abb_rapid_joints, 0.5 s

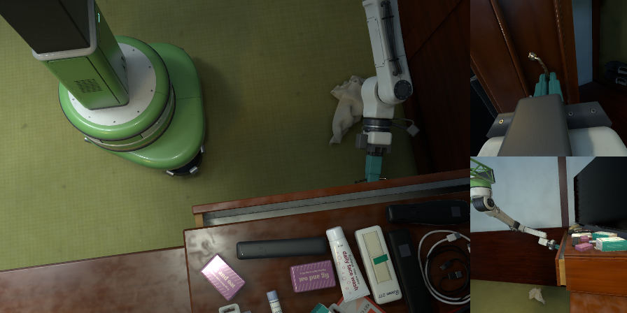R joints 0 57 105 73 22 17 12, 647 -514 886, -19 -93 -31, 2 32 -95, 8. Torso joints 566. Camera 274 -674 2055, 3 22 -97, 99 -13 0
MoveAbsJ [-0.2,56.7,105.2,73.5,22.2,17.0,11.6], vmax, fine, tool0;
g_MoveTo 7.8;
Set_torso [566.5];

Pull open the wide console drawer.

MoveAbsJ [-20.2,59.2,115.8,87.8,21.4,19.5,14.8], vmax, fine, tool0;
g_MoveTo 0.0;
